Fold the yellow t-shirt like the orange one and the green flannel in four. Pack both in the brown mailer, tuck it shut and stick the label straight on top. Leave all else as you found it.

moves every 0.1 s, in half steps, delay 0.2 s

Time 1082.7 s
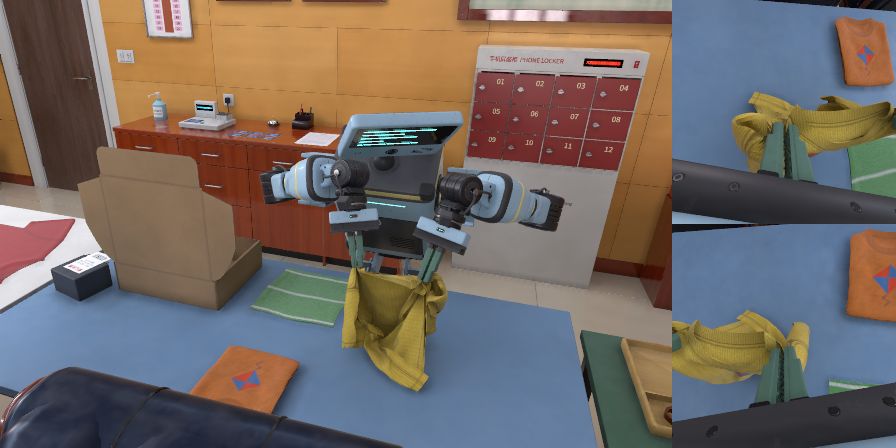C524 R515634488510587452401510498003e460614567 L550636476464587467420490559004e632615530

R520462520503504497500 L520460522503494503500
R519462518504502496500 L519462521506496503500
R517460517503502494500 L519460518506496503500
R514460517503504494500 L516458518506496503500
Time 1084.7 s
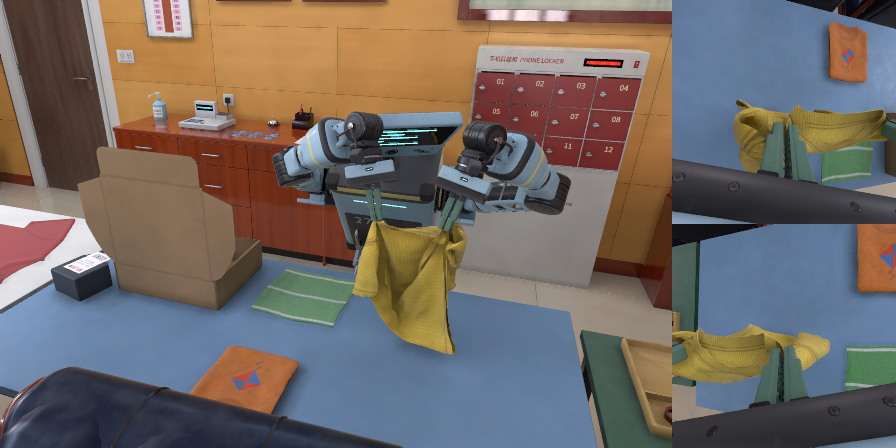C524 R525610499515589457402520506003e469601569 L560611487463589473415480549004e637604535

hold
hold
hold
hold
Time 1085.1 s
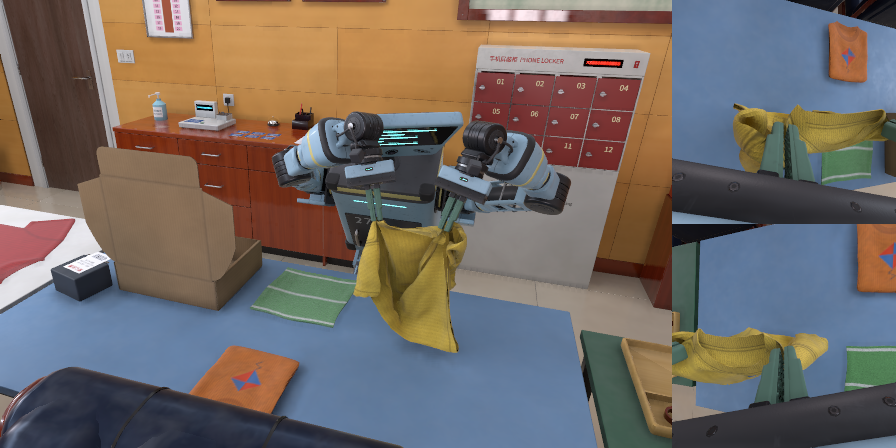C524 R525610499515589457402520506003e469601569 L560611487463589473415480549004e637604535

hold
hold
hold
hold
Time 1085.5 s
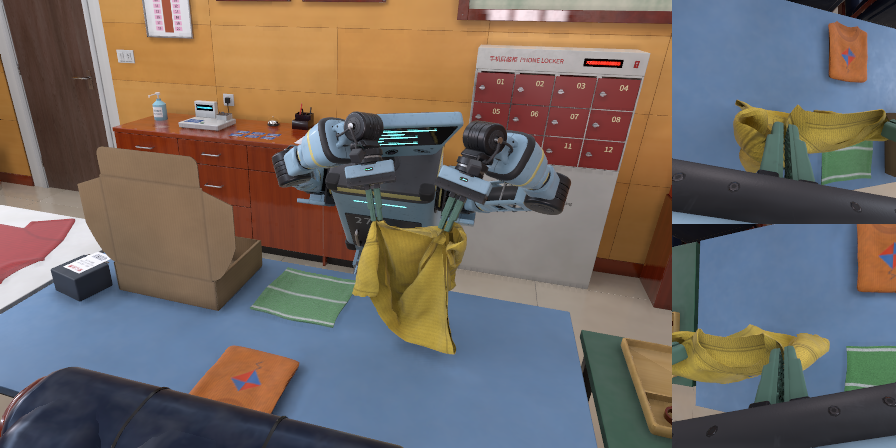C524 R525610499515589457402520506003e469601569 L560611487463589473415480549004e637604535

hold
hold
hold
hold
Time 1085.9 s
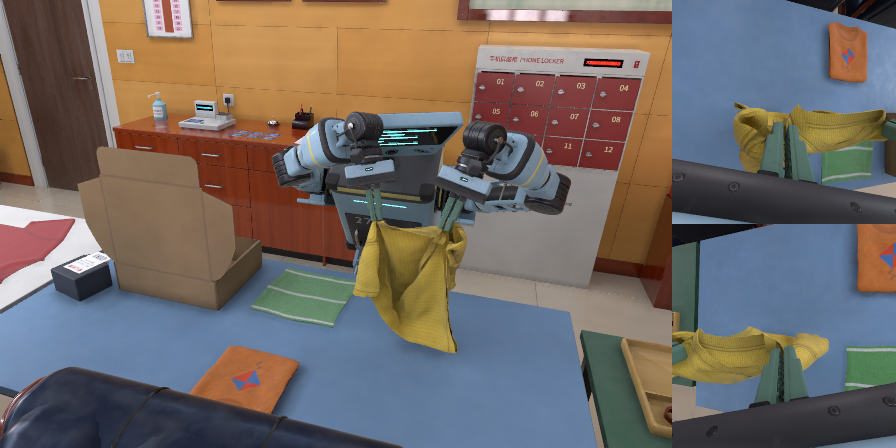C524 R525610499515589457402520506003e469601569 L560611487463589473415480549004e637604535

R499500499
R497500500 L497500500 B500501500
R494500503 L494500503 B500503500
R492500503 L492500503 B500505500
R490500504 L490500504 B500507500
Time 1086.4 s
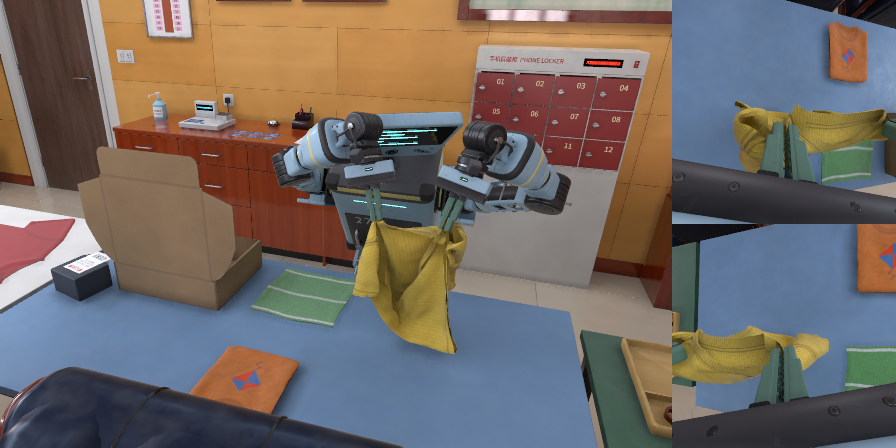C524 R525610499515589457402520506003e469601569 L560611487463589473415480549004e637604535

R486500506 L487500504 B501508500
R483500506 L483500506 B501509500
R480500506 L479500507 B500510499
R479500507 L480500509 B500511499
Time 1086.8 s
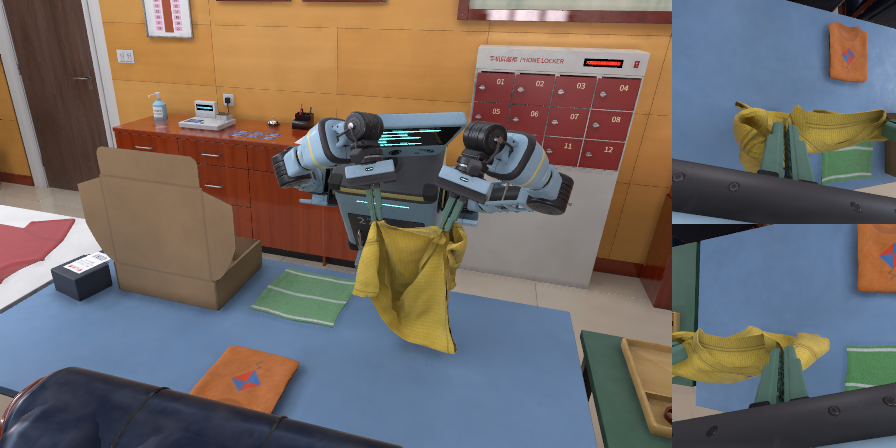C524 R525610499515589457402520506003e469601568 L561611487463589473415480549004e638604533

R477500509 L479498510 B501512500
R476500510 L475500509 B501514500
R473500510 L473502507 B501515500
R473500510 L473500510 B501515499
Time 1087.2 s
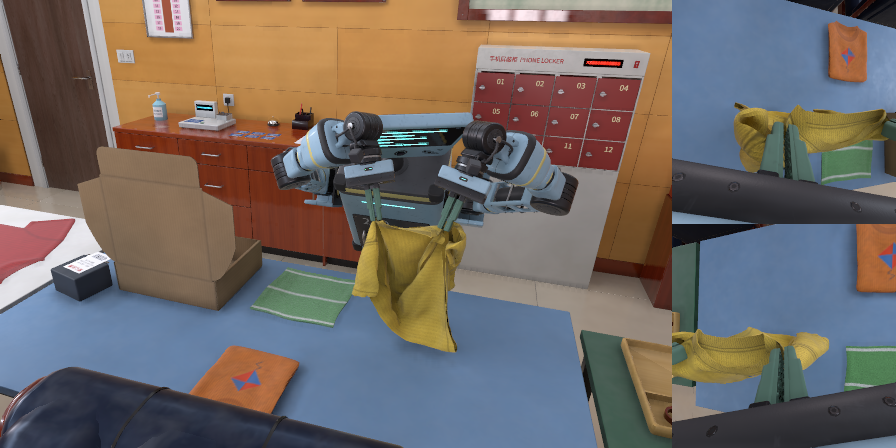C524 R525610499515589457402520506003e469602568 L560611488463589473415480549004e639603531

R472500511 L472498511 B500515499
R469500512 L470500513 B500516500
R472500511e472500511 L472500511 B501516500
R473500510 L473500510 B501516500
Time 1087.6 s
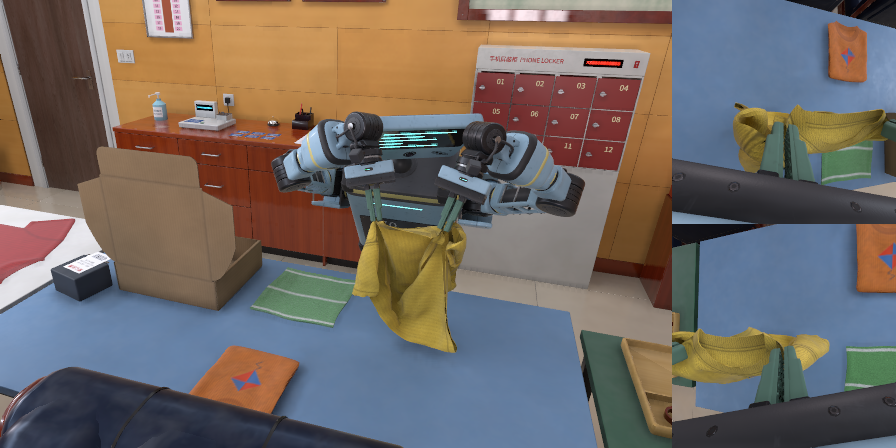C524 R525610499515589457402520507003e469604567 L560611487463589473415480549004e641602527

R470500510503498500500 L470500510e482490499 B501516499
R469500512 L469498512e480488500 B501516499
R472498511500500500500 L470498513e480488500 B501516500
R473500510 L473500510 B500515500
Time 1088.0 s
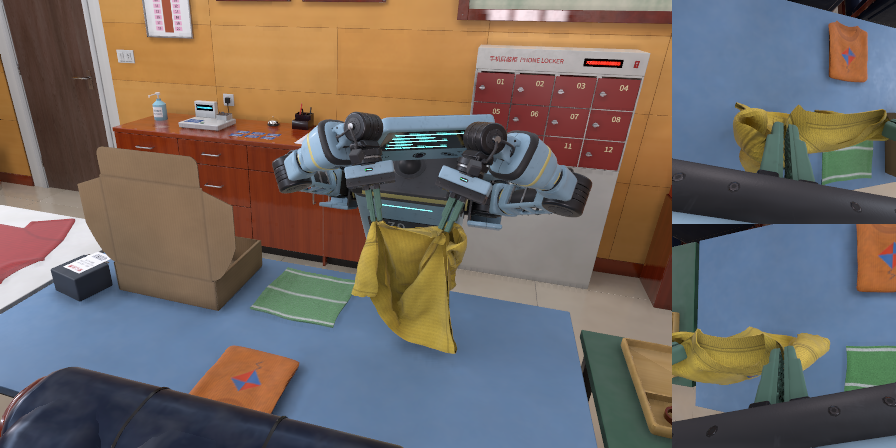C524 R525610499516589458402520506003e470604567 L560611487463589473415480549004e644600523

R473500510 L475500509 B500514500
R475500511 L475500509 B501513499
R475500509 L476500510 B501513499
R480502506 L479502507 B501512500
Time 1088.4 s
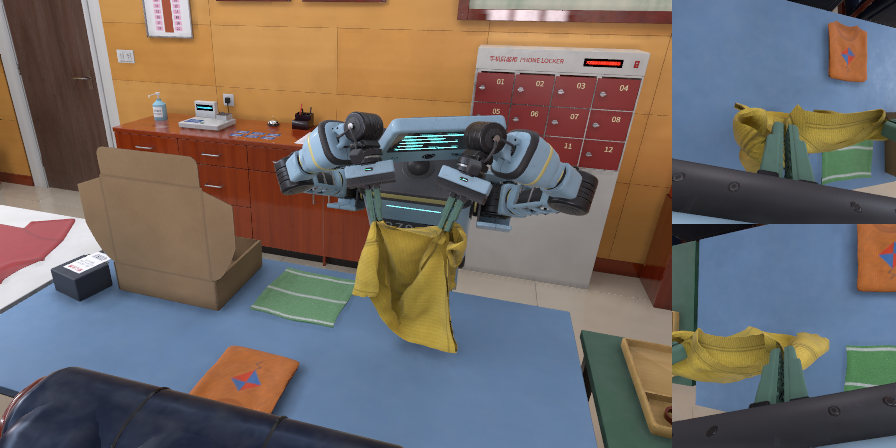C524 R525610499515589457402520506003e471605567 L560611487463589473415480549004e646599521

R483500506 L482500507 B500510500
R484498507 L484498507 B500509500
R484500507 L484498507 B500508500
R487500504 L487500504 B500506500
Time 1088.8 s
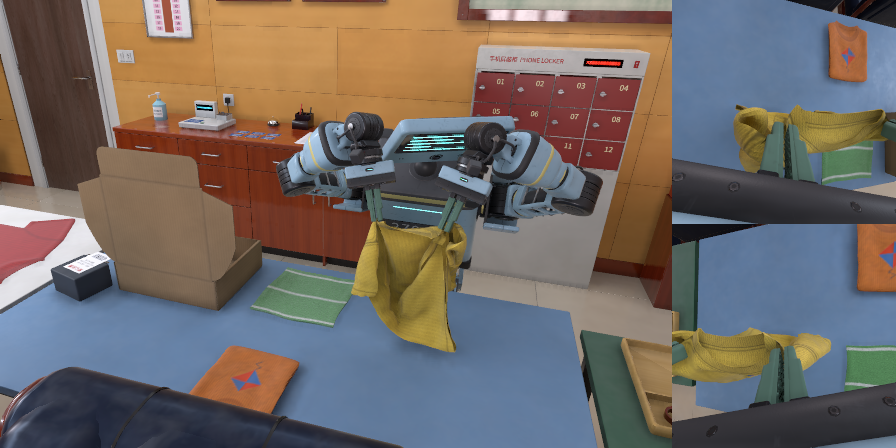C524 R525610499515589457402520506003e473606567 L560611487463589473415480549004e647598519

R490500501 L492502503 B500505500
R493500501 L494500503 B501503500
R497500503 B501502500
L499500499
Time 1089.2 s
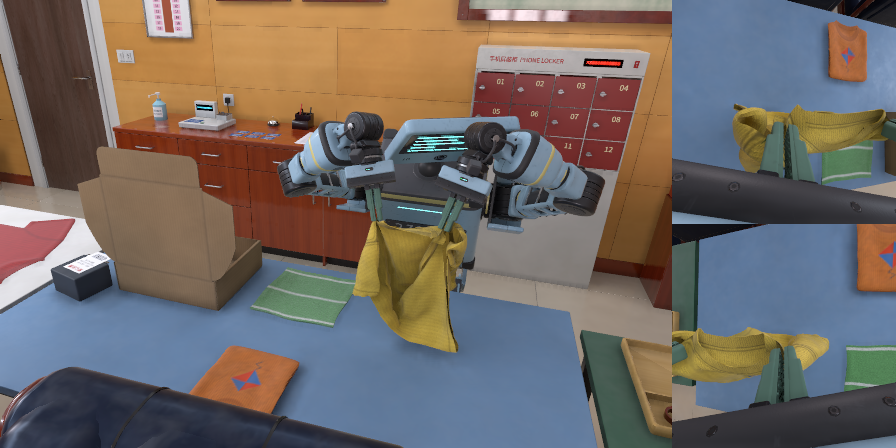C524 R525610499515589457402520506003e473607567 L560611487463589473416480550004e648598518

R500500500
hold
hold
hold
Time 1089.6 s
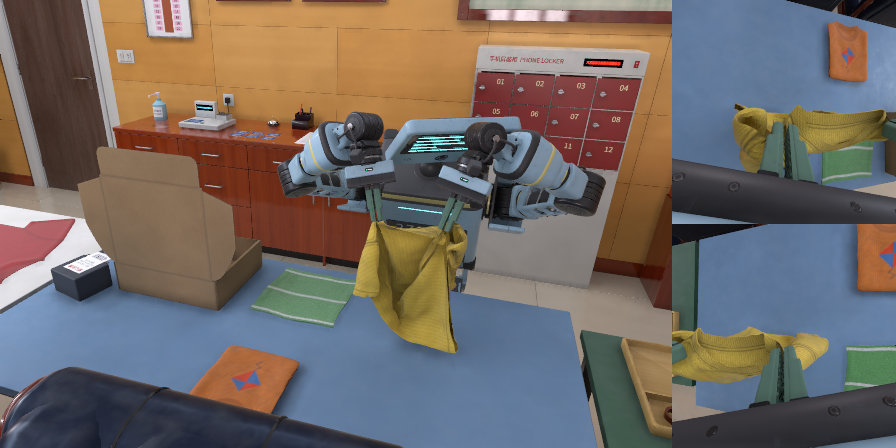C524 R525610498515589457402520506003e473607567 L560611487463589473416480550004e648598517

hold
hold
hold
R513506510503510497500 L507506499504508499500
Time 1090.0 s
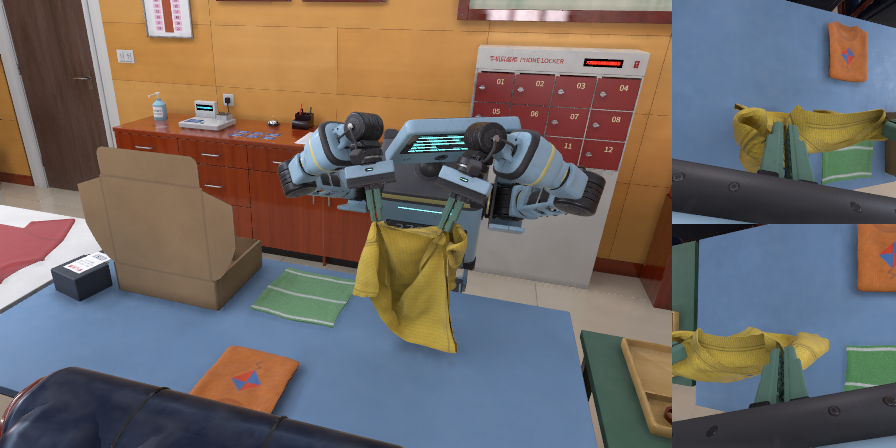C524 R525610498515589457402520506003e473607567 L560611487463589473416480550004e648598517

R523512520507520496500 L516512496508518497500
R528516522510522496500 L520516494511522497500
R528518522508522494500e504490501 L518516496511522497500
R526520522508524494500e501482507 L514520497511520497500
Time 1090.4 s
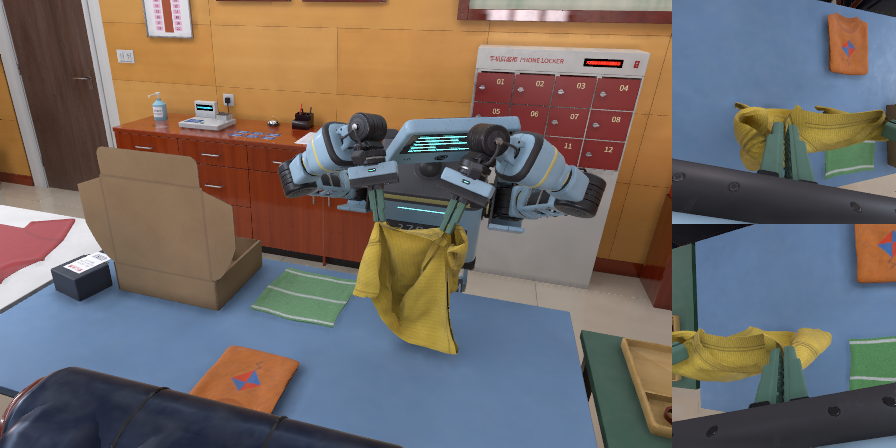C524 R528612501514590458403521514003e474607566 L562613487462590478419479554004e648600517

R524520524508522494500e504490501 L514522500508520497500
R527522524510516493500e507498496 L517524500510516496500
R527526524511512491500 L517526503513510493500
R526528525513510493500 L518530510513508490500
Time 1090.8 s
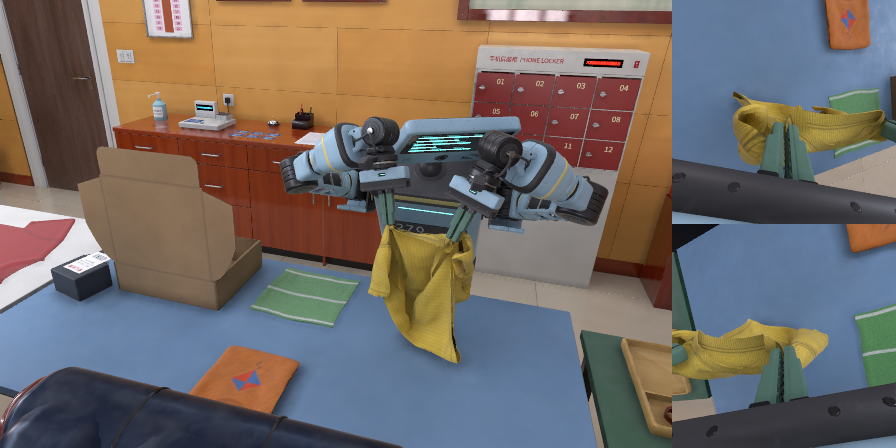C524 R534616506511592462408524532003e475605566 L566617486462592491428476565004e650604515

R526530525513508493500 L520534514513506490500
R527532524511506491500 L524536518513506490500
R528536525511506491500 L526540522511506491500
R526538525513508493500 L526540525511506491500e521516498
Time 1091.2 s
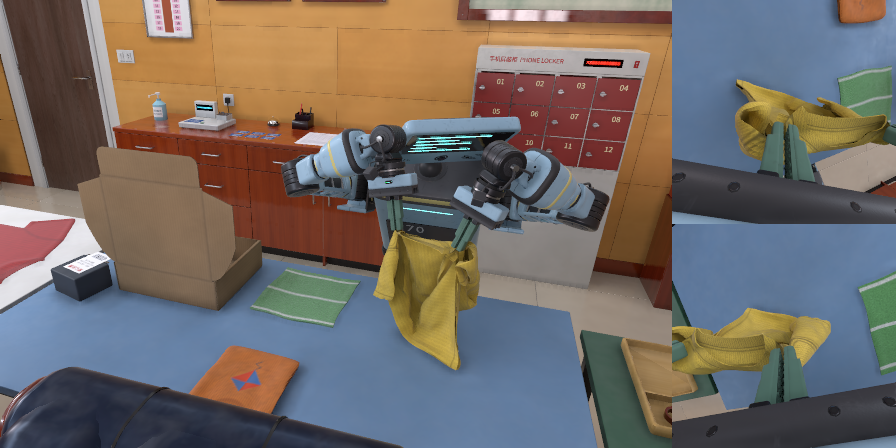C524 R541623512514594470413526542003e476608564 L571625488469595504430474567004e651608514

R526538525513508493500 L526540528513506490500e520514500
R526536525511508491500 L526540528513506490500
R526538525511506491500 L524538527513506490500
R524536524511506491500 L523536522511504491500
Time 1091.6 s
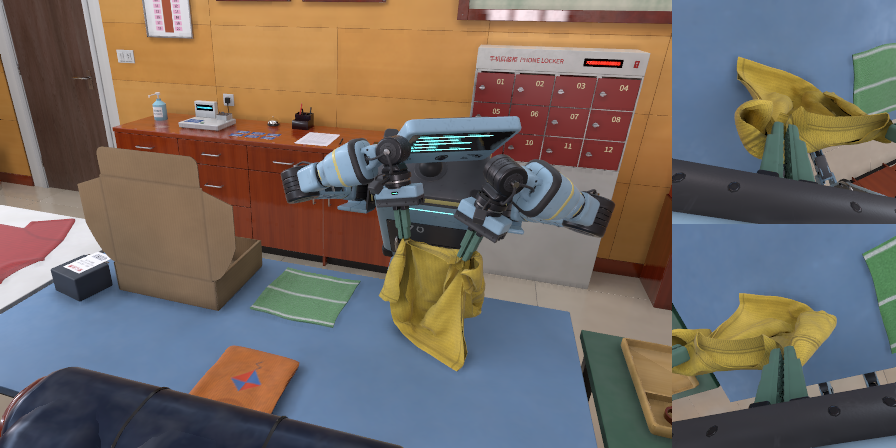C524 R546630517517596477417527549003e476612563 L576633493475596512431474568004e655611514

R526536525513506493500 L523536522511502491500
R526536525511504491500 L523534522510502493500
R524536524511500491500 L521536521510502493500
R521534524510500493500 L521534521510500493500
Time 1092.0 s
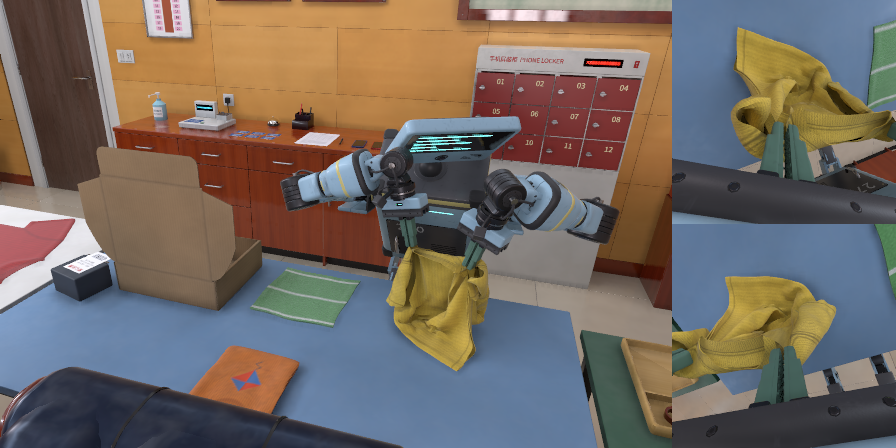C524 R551638522522596485421527555003e476617562 L581641499482596521432473568004e658615513

R523534525510500493500 L521534521508500491500
R524536524511500491500 L523534522508500491500
R524536524511500491500 L521534524508500491500e516510501
R523536525510500493500 L520534522510500493500e516508504
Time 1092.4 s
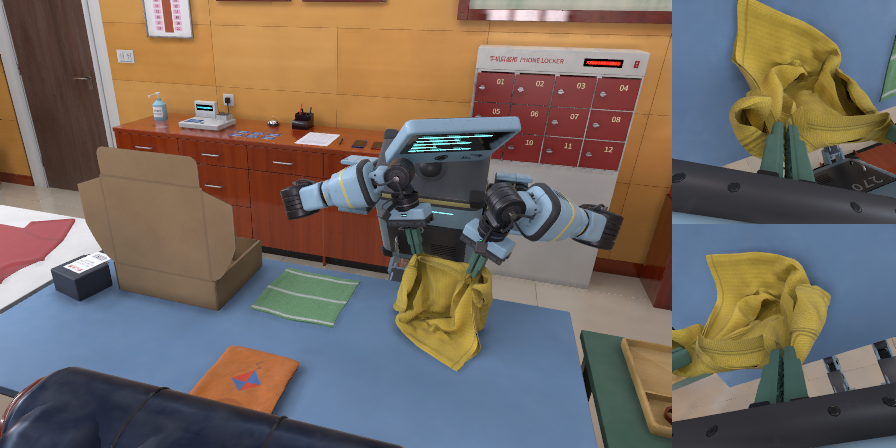C524 R557646528528596492423528558003e475623560 L586648503488595527430472566004e662620513

R521536524510500493500 L521532524510500493500
R521536524510500493500 L521532524510500493500
R521536524510500493500 L523532522508500491500
R523536525508500491500 L521534524508500491500
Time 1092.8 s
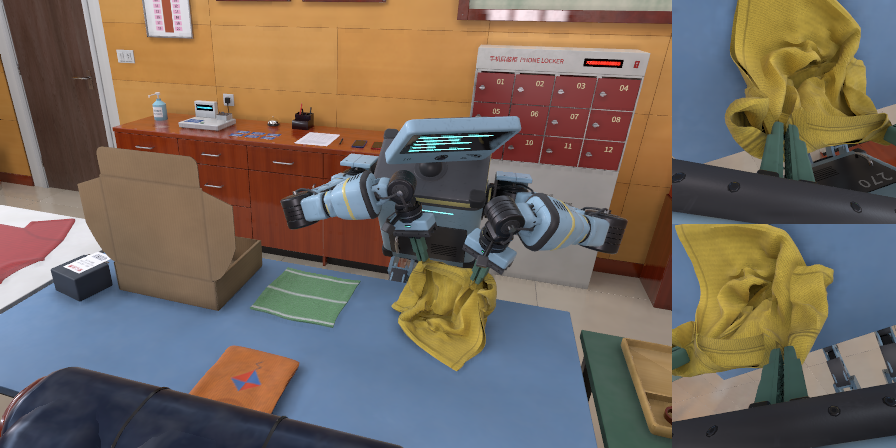C524 R562654533534594499425528560003e476630560 L591656509494594534428472564004e665622514

R520534522510500493500 L519530524510502493500
R511520514507500496500 L511518514
L504506504501500499500
hold
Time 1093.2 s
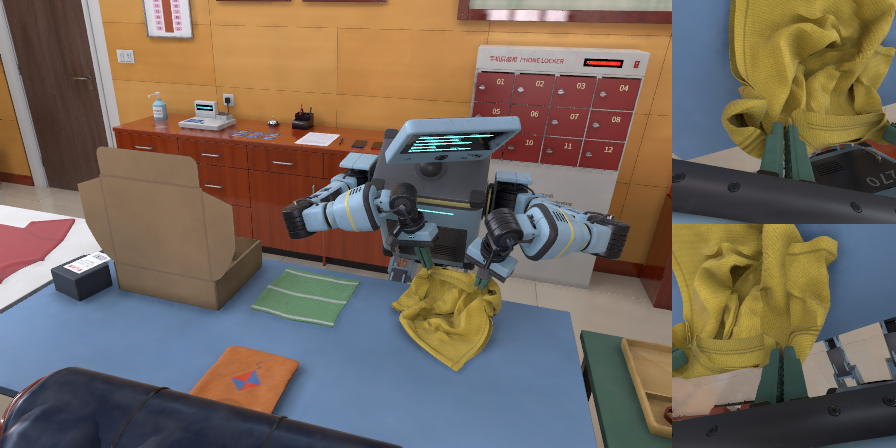C524 R567662538539592506426527562003e476637559 L595663514499592540427472562004e668626515

R500500500
hold
hold
hold
hold
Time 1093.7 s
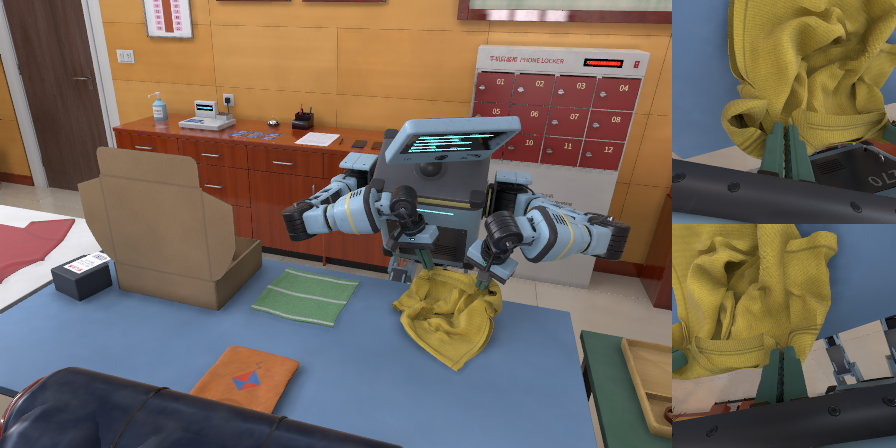C524 R567663539540591507427527562003e476637559 L596664515500591541427473562004e669626515

hold
R501502501 L501502501
R507514507501498499500 L507514507503502497500
R513528515504498496500 L513528515506502497500
R517534520506498494500 L517534520507502496500
R517534520506498494500 L517534520507502496500
R517532520506498494500 L517532520504502496500
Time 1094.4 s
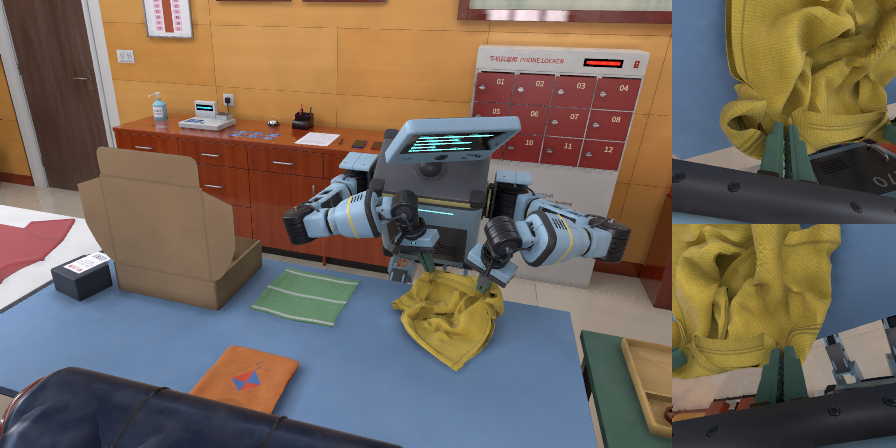C524 R569667541542590509426527562003e476640559 L598668517502590543427472562004e670628515

R517534520507498496500 L519534518504502496500
R517534520507498496500 L517534517507502496500
R516534518506498494500 L516534518507502496500
R516532518504498496500 L517532520506502494500e510508504
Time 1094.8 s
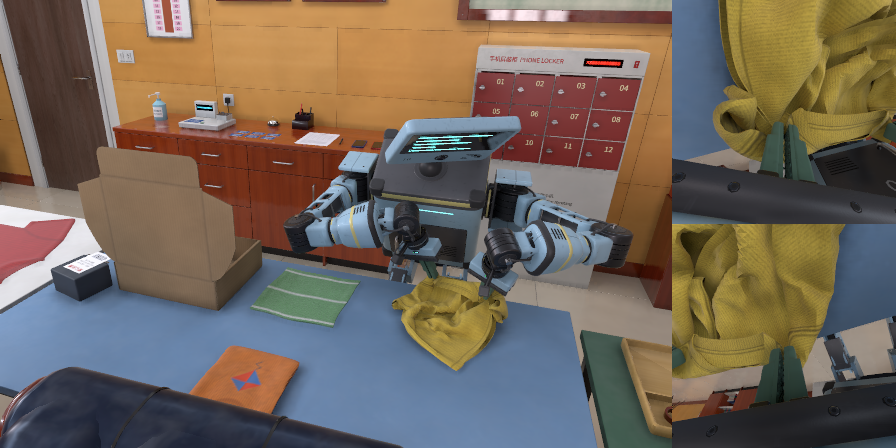C524 R574675546545588515427527562003e478648560 L602676522506588547427472562004e673633516

R517532520504498496500 L517532520506502494500
R517532520507498496500 L516532518507502496500
R516532518507498496500 L517534520507504496500
R516534518506498494500 L517534517504504496500
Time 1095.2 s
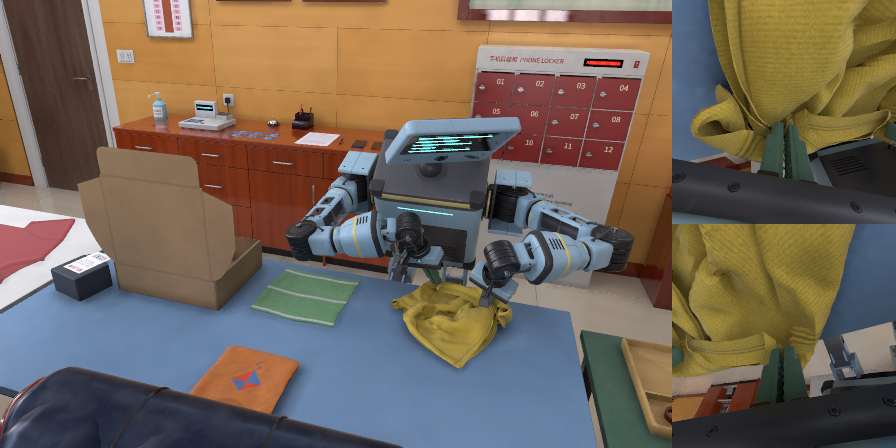C524 R577682550548586518427528562003e478653560 L606682525510586550426473562004e675635517

R516532518504498496500 L516530515504502496500
R510518510503500497500 L509518511
hold
L501504501
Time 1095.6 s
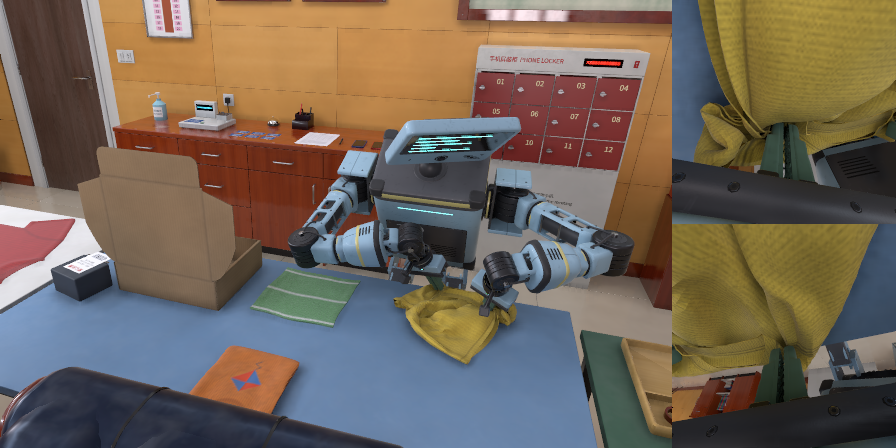C524 R580688554550583523427527562003e480659561 L609689529514583553427472562004e676639518

R500500500
hold
R500500500500498500522 L501502501501500499521
hold
R500496500 L500500500500500500500
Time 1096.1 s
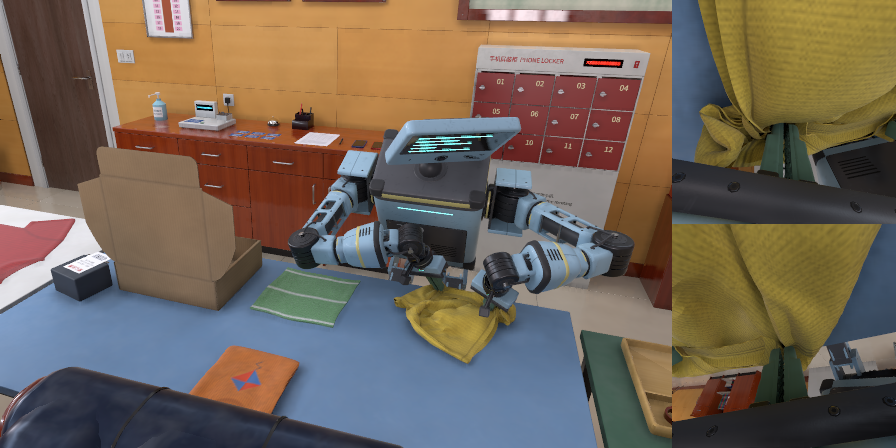C524 R581689554551583523427528562004e480660561 L609689529514583553427472562004e676639518

R506488506 L507494504
R511480514 L514484511
R511464517 L516466513
R506450514500500500505 L513450507500500500505
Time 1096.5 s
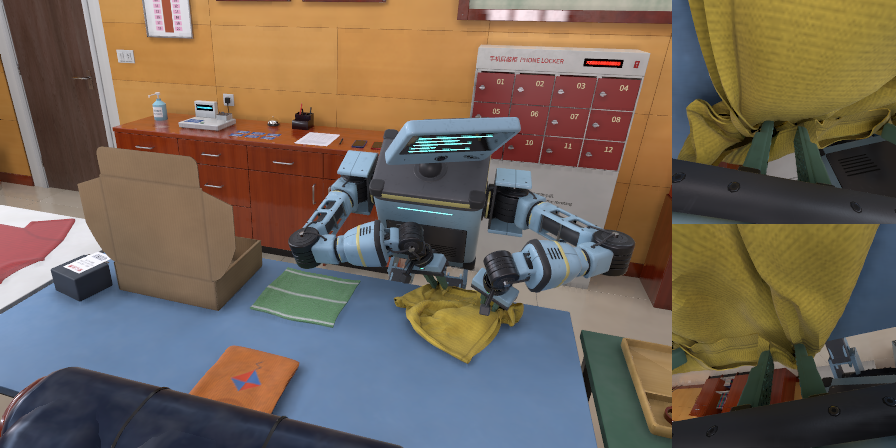C524 R581687555550583523426528562025e480660561 L610688530514583554427473562025e677639518

R493432501 L504430496e501464501
R484420493 L497420483
R484442493 L496442484
L497478494
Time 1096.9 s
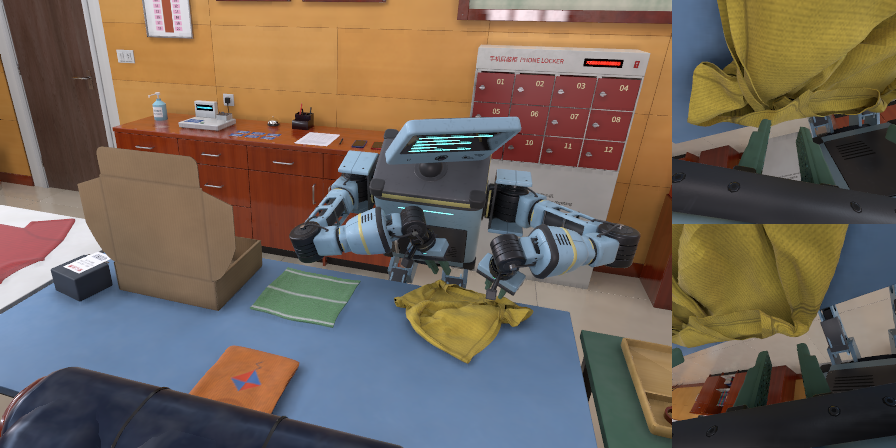C524 R581672556550583523426528562030e481651558 L612673530514583553427473562030e679631519

hold
L500500500
hold
R499498499500500500505 L501498499499500501505
R479488485494490503500 L501488487494508506500
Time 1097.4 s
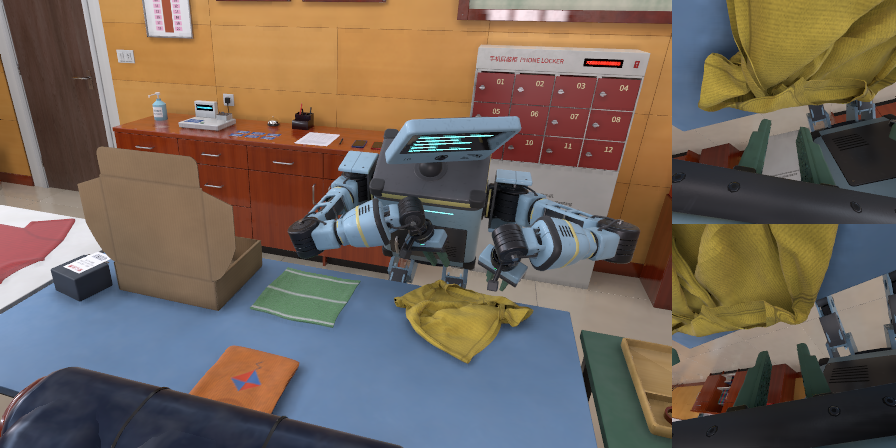C524 R580669556550583523426527562030e481650558 L611670529514583554427473562030e678630519

R453476471487476507507 L503476475490516510506
R440468464483470509500 L503470469486520511500e499476501
R439468462483470509505 L504468467485522513506e503462506
R440468461483470509500e493480501 L504468467485522513500e504460507
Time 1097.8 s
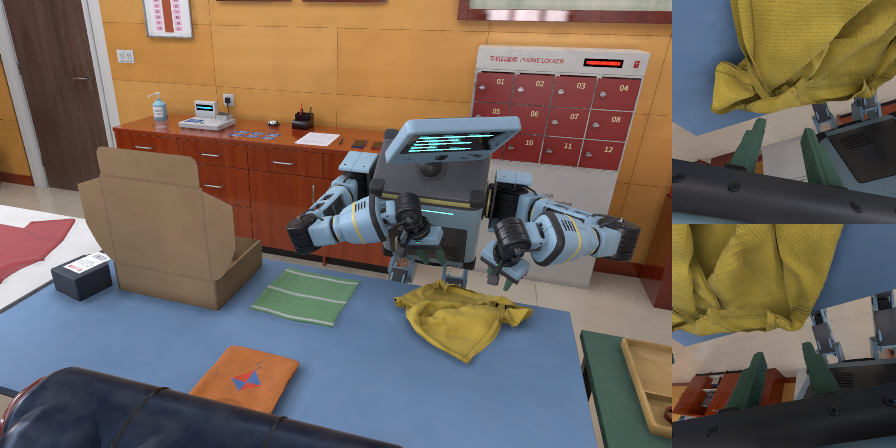C524 R573666551545586523419528551041e479647558 L612666525514587548433472569041e678629519

R442470462483470509506e489470503 L504468467486520511505e504464510
R442470462483470509500 L504468467486520511500e506472508
R440468461483470509505e479454510 L504466467485520513506
R440470461483470509500e477440514 L503468469486520511500
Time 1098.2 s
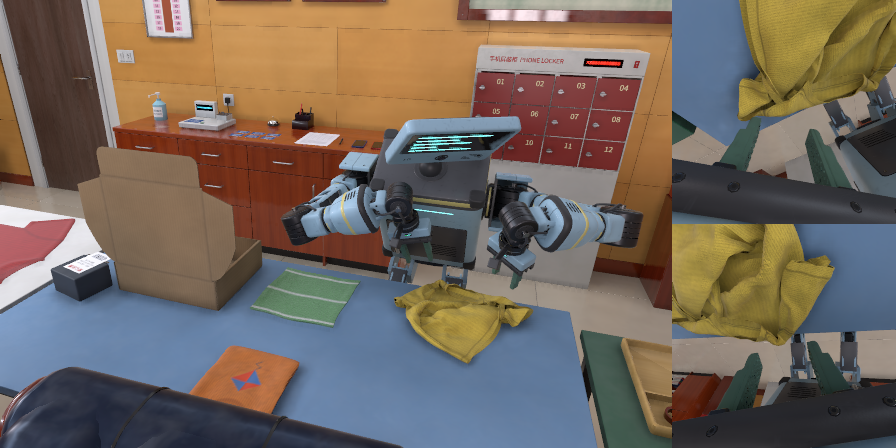C524 R560659543534592520408528527052e476641559 L613659518512593536448475582052e679621520

R440468461483470509506e476432519 L504468467486520511506
R440468461483470509500e479444519 L501468467485522513500
R440468461483470509506e486446517 L503468466485522513505
R440468458483470509500e486440523 L504466467487520513500e503496503
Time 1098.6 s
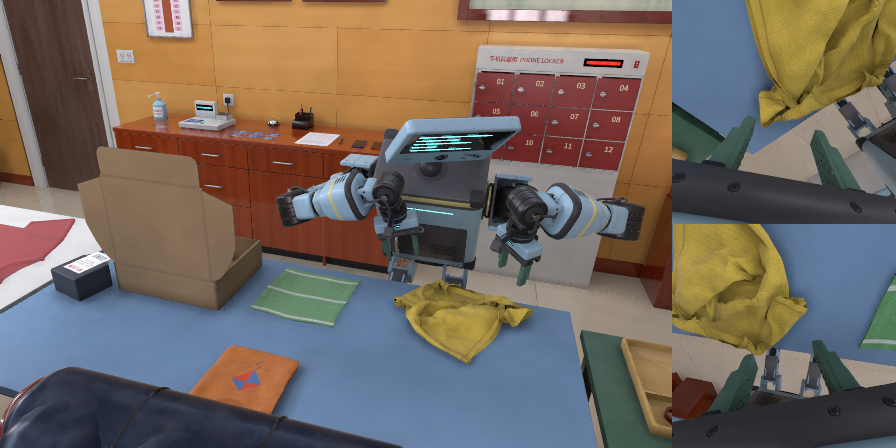C524 R545651533523596514403523499063e470626563 L613651510507597522466481592064e680617522

R442466459483470509505e486446523 L503466469487520513506e506492506
R442468459483470509500e487450524 L501468467485520513500
R442468459483470509506e489458523 L501466467485520513505
R440468458483470509500 L501466467485520513500
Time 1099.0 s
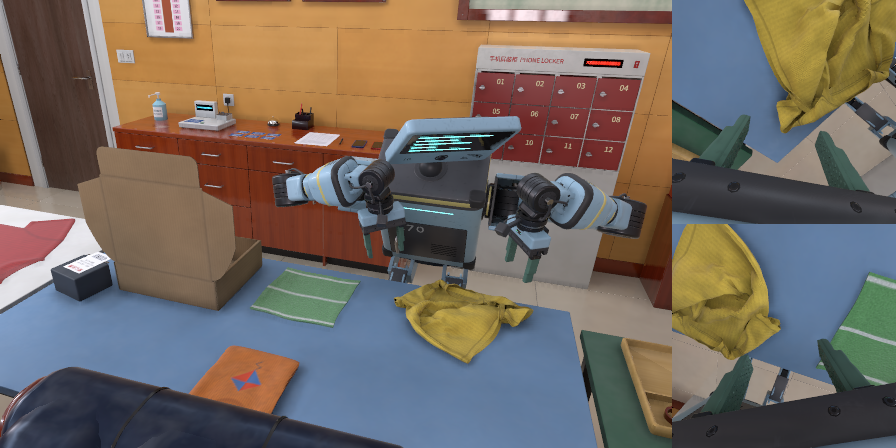C524 R533645525515599508404517477074e468616567 L614645503500599513481487597075e681616523

R446470461483472509500 L501470470486520511500
R464480476489482506500 L501480482490512507500
L500494494497504503500
R499500499
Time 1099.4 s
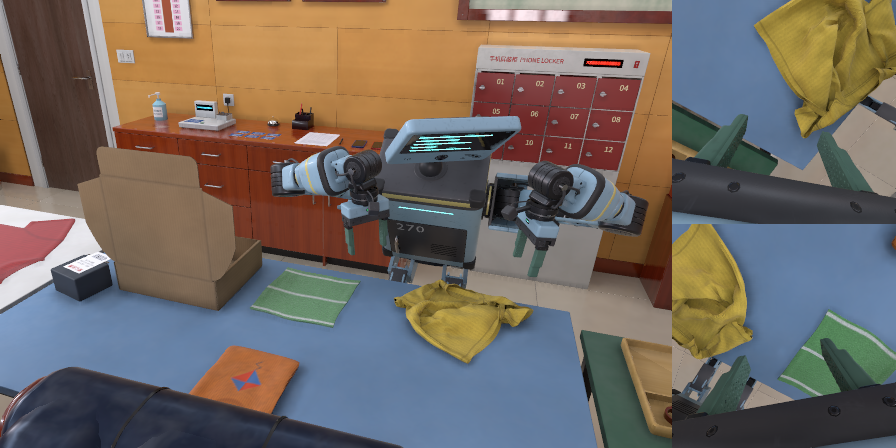C524 R521638517509600498411507456080e466610571 L614638496492600503496497600080e682615524

R501500499
R504502501500500500496 L501502501500500500496
R520514520500488503500e497488509 L510514513500506497500
R538528541500474503496e499486507 L520528525499514496495
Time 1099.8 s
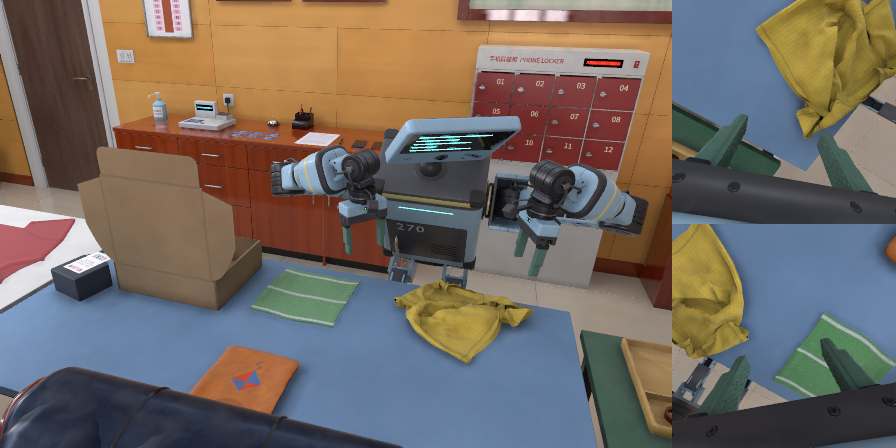C524 R520638517508600497411506455078e466610571 L614638496491600503497497600080e682615524

R548534551501470504500 L527536532499518496500
R551536551500468506496 L527536532497518497496
R550538549500468506500 L527538532499518496500
R548536551501468504496 L527536530499518496496
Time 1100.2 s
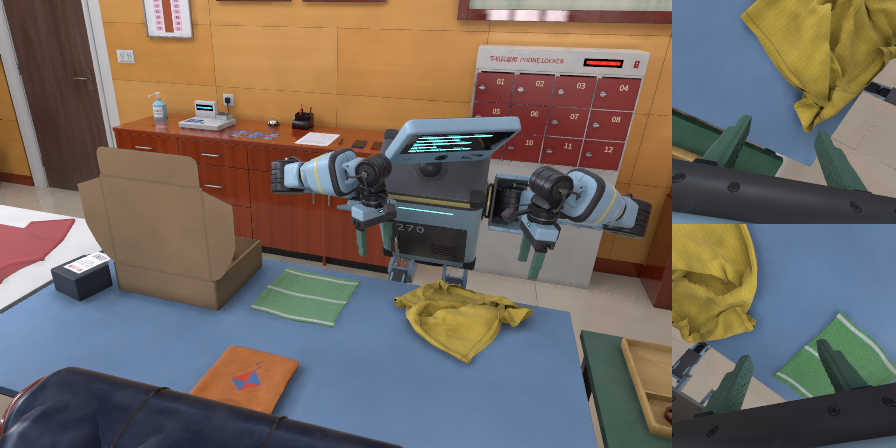C524 R529644525506600499421504439068e466609571 L618644502494600502508498600068e687618526

R550536552501468504500e515508484 L526536531499518496500
R550536549500468503496e518504484 L527536532499518496496
R550536549500470503500 L527536532499518496500
R547536549501470504500 L524534530499518496500
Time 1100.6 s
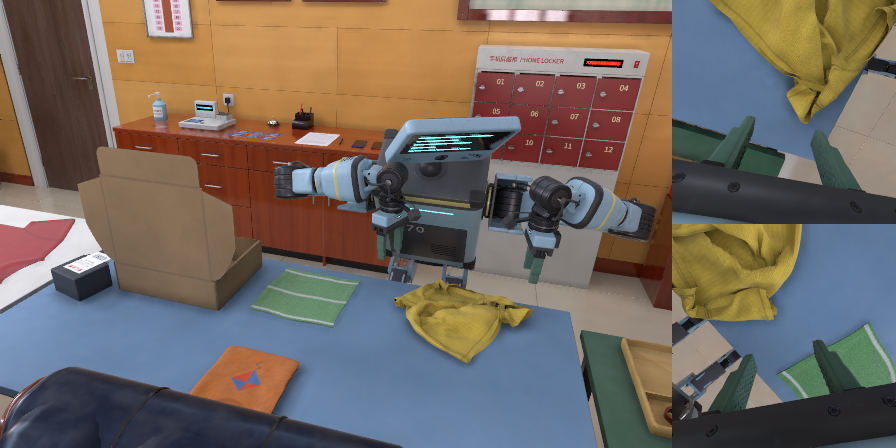C524 R540652536502600499438501422060e469611568 L624652509497600501521499598060e694622531

R528522531500480503500 L516520518
L506508506499504499500
hold
hold
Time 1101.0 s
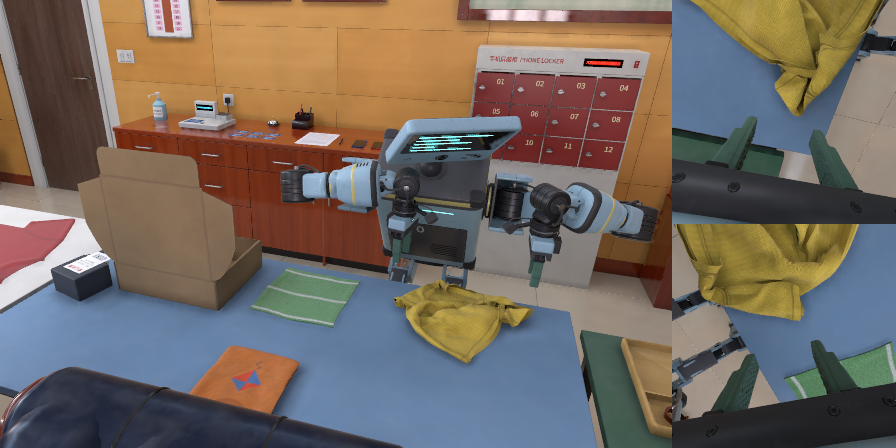C524 R548658545500600499453499412060e473613564 L629658514500600500531500595060e699625536

hold
hold
R511504506501486501497 L497506511500504500497
R521510510501472501495 L496514521500508500496
R526514511500466500500 L497518523500510500500
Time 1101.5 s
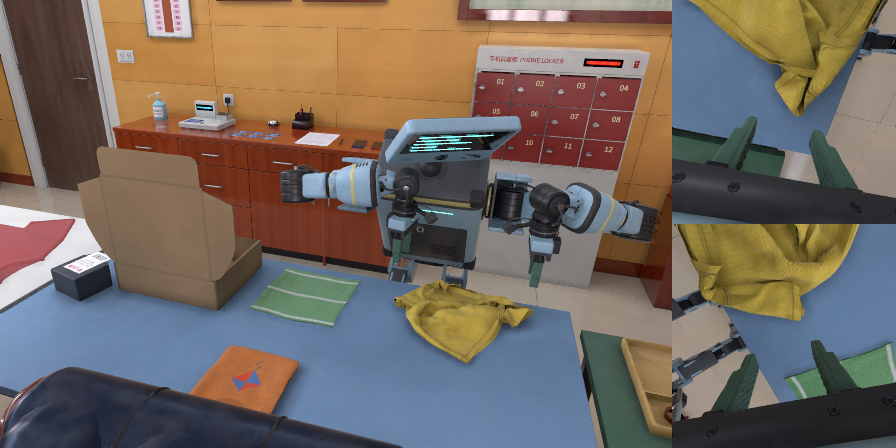C524 R548658544500600500453500412060e473613564 L629658514500600500532500595060e699625536

R526514511500466500500 L496518521500510500500
R524514513500466500500 L493518521500510500500
R523516511500466500496 L494518520500510500496
R523516511500466500500e517508489 L496520518500508500500
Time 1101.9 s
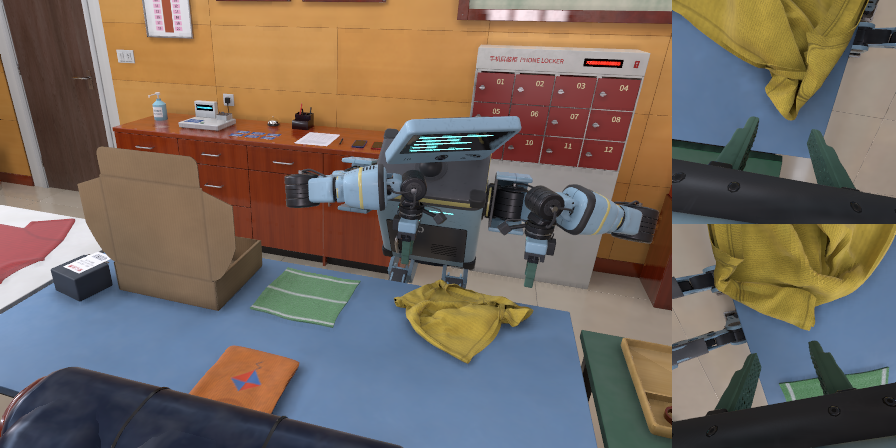C524 R553660547500600500475500403055e478615561 L628661518500600500538500592056e700626537

R524518510500466500500e517508489 L494520517500508500500
R523518508500466500500e515508487 L494520514501510501500
R521518510501466499496 L494520514503510500496
R521520510501466499500 L496520513500510500500
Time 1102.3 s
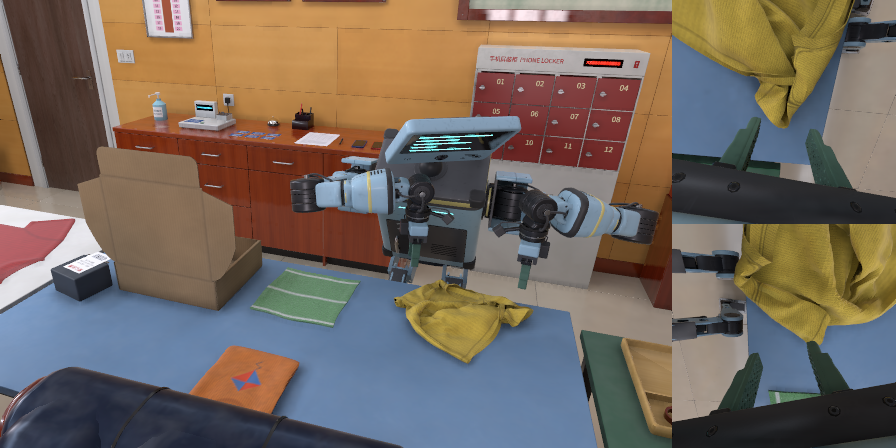C524 R558664549500600500501500400051e482617558 L627665523500600499544501590052e700628537

R521522510500466500500 L496522513500510500500
R520520508500468500500 L496522510500510500500
R520522508500468500500 L496522510500508500500
R518524507500466500500 L494522509500504500500e500498500
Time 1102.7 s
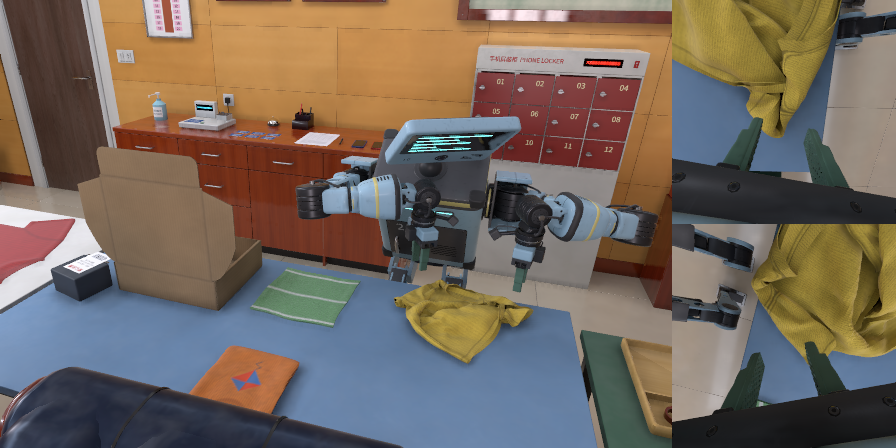C524 R564669551500600500530500405047e487622555 L626671526500600500552500585048e701630537

R518524507500466500500 L496524507500502500497
R520526508500466500500 L496524507
R518528507500466500500 L497526506
R517528506500466500500 L497526503
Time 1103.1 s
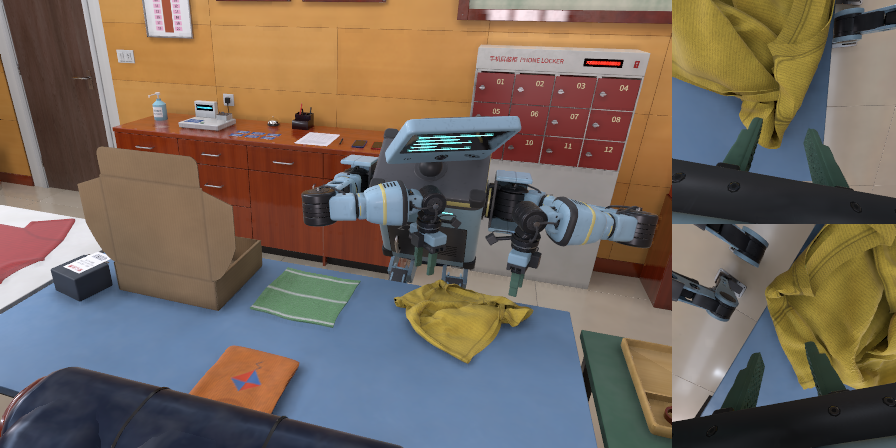C524 R567673553500600500551500414047e490624553 L625675528500600500555500584047e701630537

R517526506500468500500 L497524503
R511516503500482500500 L497516503
hold
L500500500
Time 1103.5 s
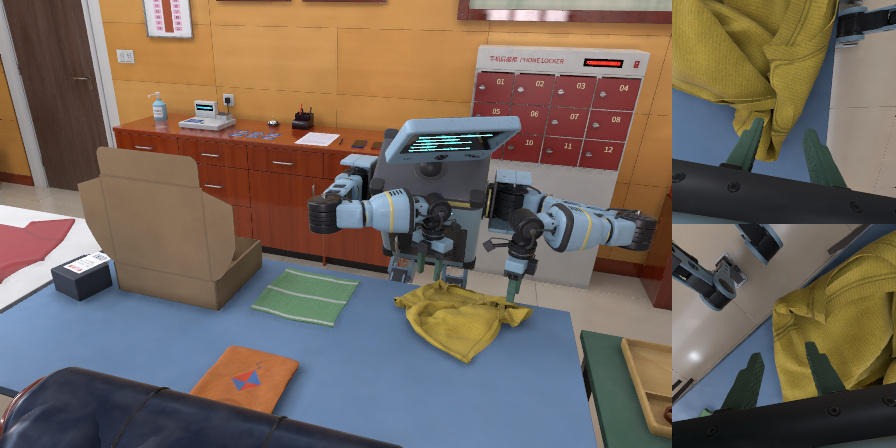C524 R571679554500600500571500430047e494629552 L624681529500600500555500584045e701632537

hold
R500504500500500500493 L501500499500500500493
R500520500 L507508493
R500536500 L515516487
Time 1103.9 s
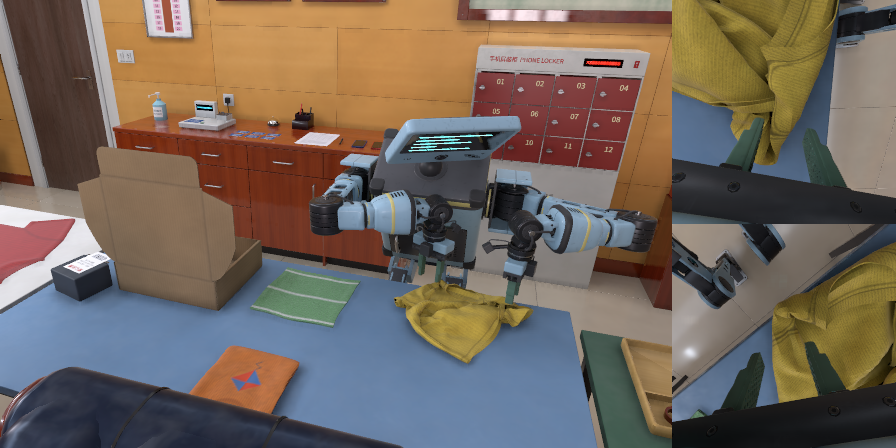C524 R572680554500600500573500431047e495629551 L624681529500600500555500584043e701632537

R501540499 L513520490
R501536499e499514499 L504520496
R500530500 L500520497
R500522500 L500518500
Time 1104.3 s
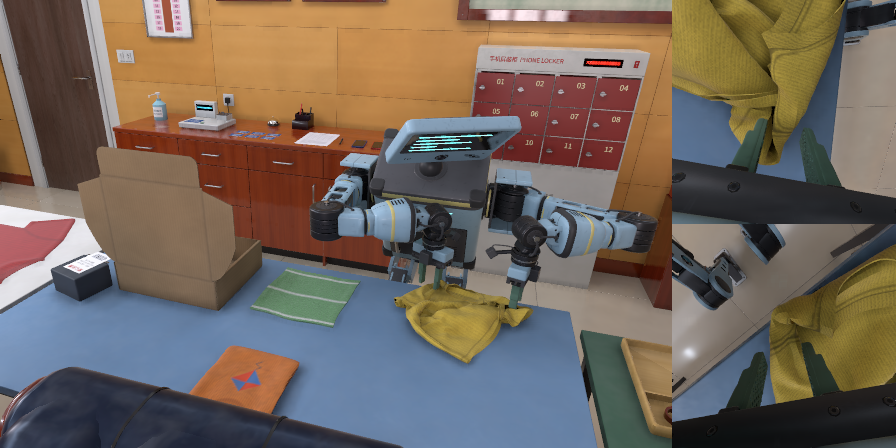C524 R572688554500600500573501431040e495634551 L626685527500600500555500584038e702634539

R500512500 L500510500
hold
hold
R500500500500500500490 L500500500500500500488
